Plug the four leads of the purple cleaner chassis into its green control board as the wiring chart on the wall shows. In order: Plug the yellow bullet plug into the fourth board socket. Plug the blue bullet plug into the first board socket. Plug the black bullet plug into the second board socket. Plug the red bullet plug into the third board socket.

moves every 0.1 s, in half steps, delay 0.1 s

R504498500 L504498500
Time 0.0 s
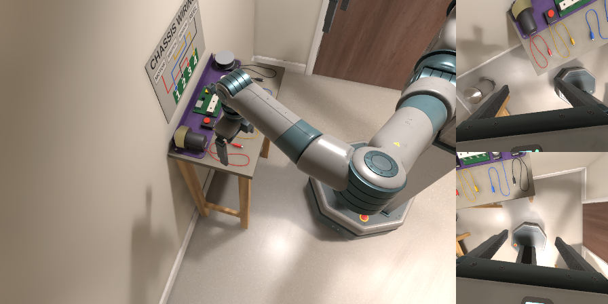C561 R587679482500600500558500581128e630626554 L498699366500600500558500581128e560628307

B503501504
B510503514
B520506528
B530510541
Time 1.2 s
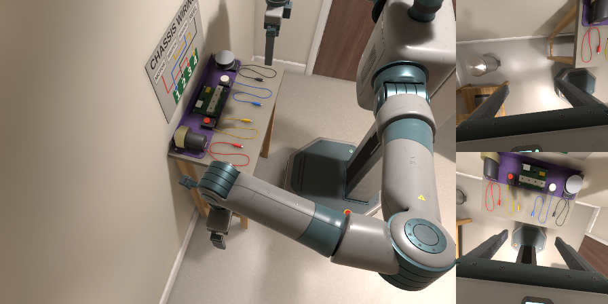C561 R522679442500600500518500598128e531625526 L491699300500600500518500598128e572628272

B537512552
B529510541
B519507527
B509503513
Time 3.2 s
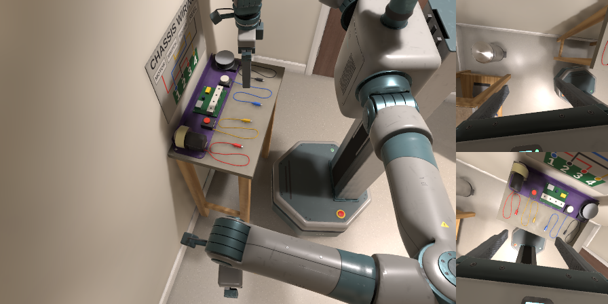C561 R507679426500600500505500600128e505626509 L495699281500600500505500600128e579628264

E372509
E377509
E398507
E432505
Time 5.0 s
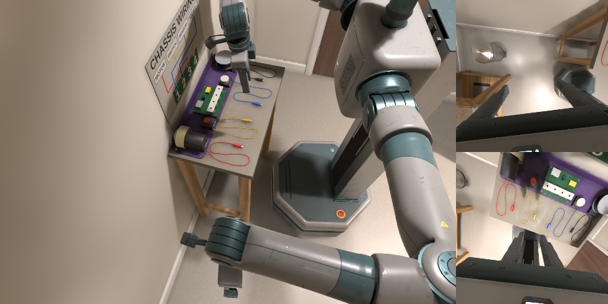C561 R508705427517598498509501600044e501649514 L495699281500600500505500600128e579628264

R505622509496506472500
R505622509495508470500
R505620509494508468500
R507616506496508467500e510598505
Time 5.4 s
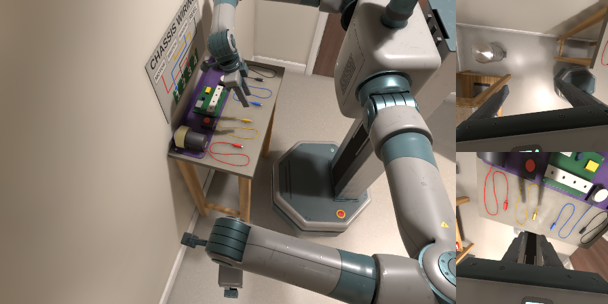C561 R508726429534594495513501599044e501668516 L495699281500600500505500600128e579628264

R506604504496508467500
R505588502496508472500
R503564503496506478500
R503542503496504484500
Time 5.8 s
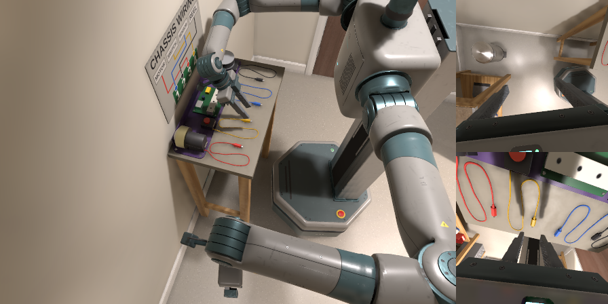C561 R509744429552585490518500598044e503682516 L495699281500600500505500600128e579628264

R503522503499502492500
hold
hold
hold
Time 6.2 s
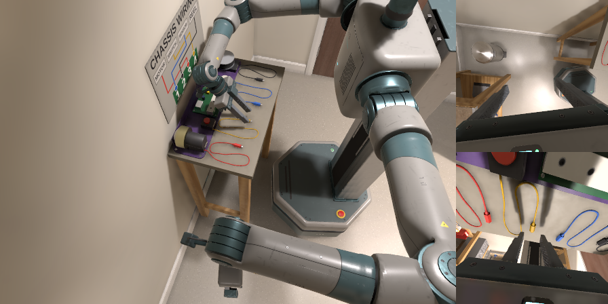C561 R509748429556582489519500598044e503685515 L495699281500600500505500600128e579628264

hold
hold
hold
R501496504
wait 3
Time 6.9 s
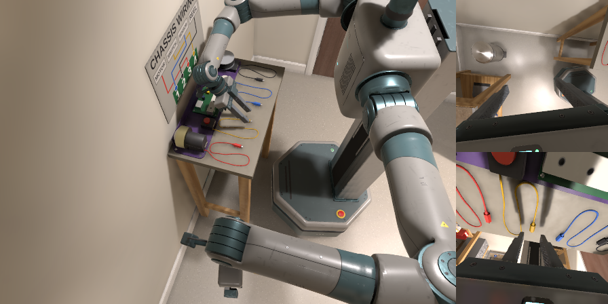C561 R509748429556582489519500598044e503684516 L495699281500600500505500600128e579628264

R498514501498502488477
R496530501495502476500
R496538501495502474500
R498536501496500482500
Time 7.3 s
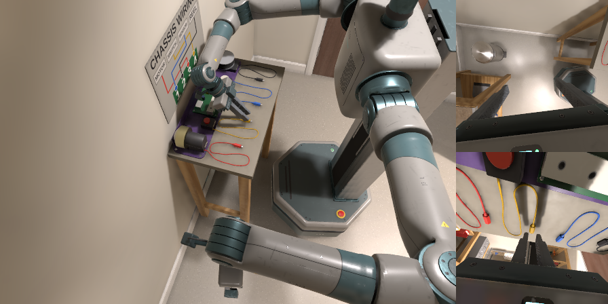C561 R508751429563577487520500598021e504690513 L495699281500600500505500600128e579628264

R500526500496500491500
R503520501
hold
hold
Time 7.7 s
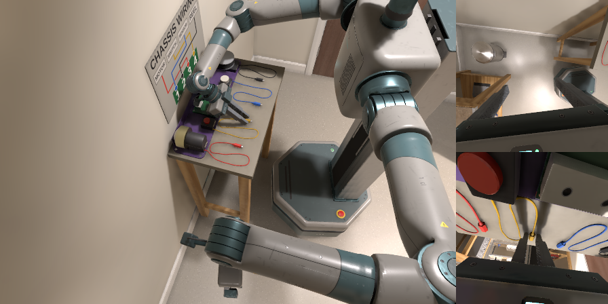C561 R508755429568572486520500598021e505693512 L495699281500600500505500600128e579628264

R503506501501500502479
hold
R503506501
hold
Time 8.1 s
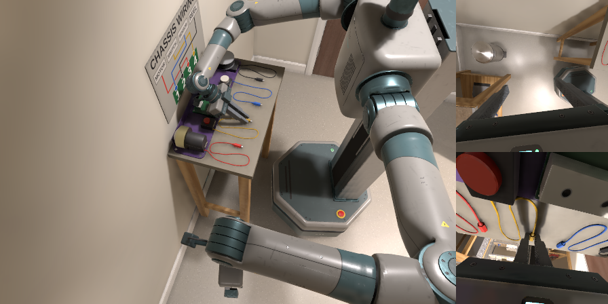C561 R508755429567572486520500598014e505693512 L495699281500600500505500600128e579628264

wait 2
R501490504501500508500
R500472506504500518500
R494452517507502529500
R488440526510502537500
